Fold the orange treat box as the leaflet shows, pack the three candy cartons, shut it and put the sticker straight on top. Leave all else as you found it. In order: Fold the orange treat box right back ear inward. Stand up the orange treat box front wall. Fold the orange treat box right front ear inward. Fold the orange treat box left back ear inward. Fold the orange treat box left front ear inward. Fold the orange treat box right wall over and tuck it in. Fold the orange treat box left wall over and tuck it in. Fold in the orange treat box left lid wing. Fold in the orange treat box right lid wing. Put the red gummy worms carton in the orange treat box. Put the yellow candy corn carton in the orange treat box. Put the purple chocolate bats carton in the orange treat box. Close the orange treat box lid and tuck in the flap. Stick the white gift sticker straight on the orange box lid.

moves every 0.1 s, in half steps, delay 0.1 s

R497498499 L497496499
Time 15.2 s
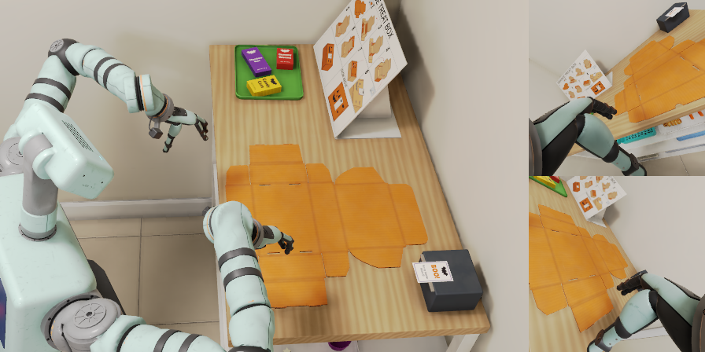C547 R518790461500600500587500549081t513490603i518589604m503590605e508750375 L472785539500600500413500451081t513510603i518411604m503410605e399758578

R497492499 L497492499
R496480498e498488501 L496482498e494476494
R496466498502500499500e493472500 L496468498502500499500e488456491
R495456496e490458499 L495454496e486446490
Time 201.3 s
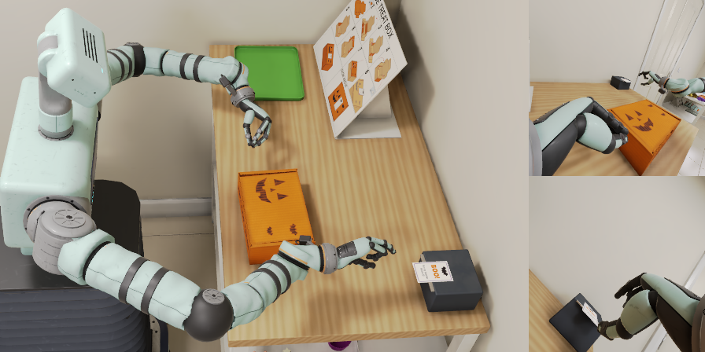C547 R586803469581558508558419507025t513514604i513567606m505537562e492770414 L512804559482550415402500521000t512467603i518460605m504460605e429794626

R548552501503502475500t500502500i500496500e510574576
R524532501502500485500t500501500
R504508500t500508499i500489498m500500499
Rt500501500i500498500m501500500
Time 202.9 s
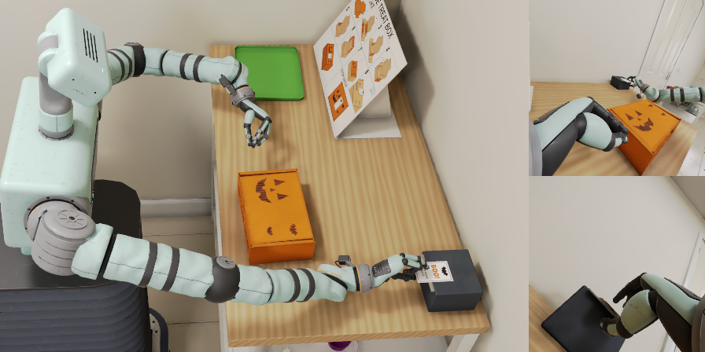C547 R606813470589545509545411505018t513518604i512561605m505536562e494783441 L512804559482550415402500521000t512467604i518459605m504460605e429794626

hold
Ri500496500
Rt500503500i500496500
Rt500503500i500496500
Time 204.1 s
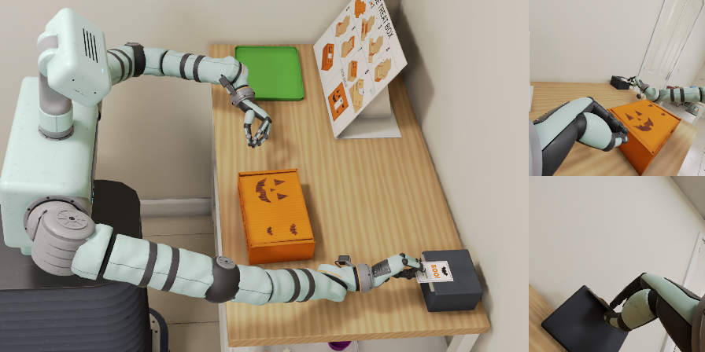C547 R606813470589545508545411505000t513529604i513548606m505536562e494783441 L512804559482550415402500521000t512467604i518459605m504460605e429794626

Rt500504500i500499500
Rt500504500
Rt500501500i501495499
Rt501504498i502490497m500500498
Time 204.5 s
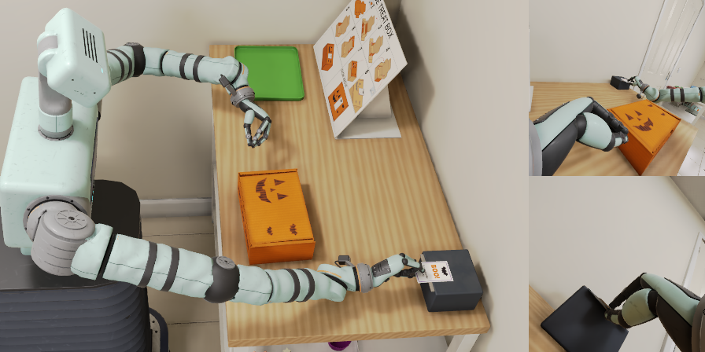C547 R606813470589545508545411505000t513533605i513547606m505536562e494783441 L512804559482550415402500521000t512467604i518459605m504460605e429794626

Rt501506498i502488496m500500497
Rt501507497
Rt500506498m500500497
Rt500505498m500500497
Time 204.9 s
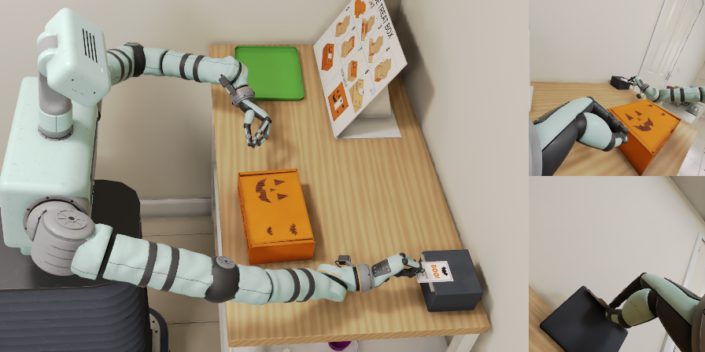C547 R606812470589545508545411505000t513534604i514545606m505537560e494783441 L512804559482550415402500521000t512467604i518459605m504460605e429794626

R494498499
Rm500500497
hold
hold
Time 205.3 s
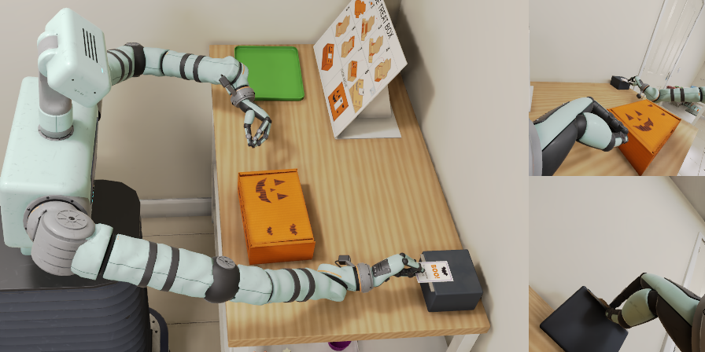C547 R606812470589545508545411505000t513533604i514545606m505537556e494783441 L512804559482550415402500521000t512467604i518459605m504460605e429794626

R497484499m500500498
R502470499
R506462499
R507458500502500499500t501505498i501493497m500501498
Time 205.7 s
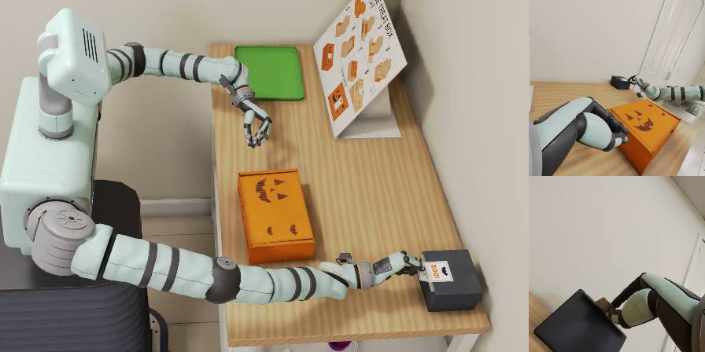C547 R607809470589545508545411505000t513534603i514542605m505537554e495780439 L512804559482550415402500521000t512467604i518459605m504460605e429794626

R507452500
R506448499
R496442498e507460474
R485440495
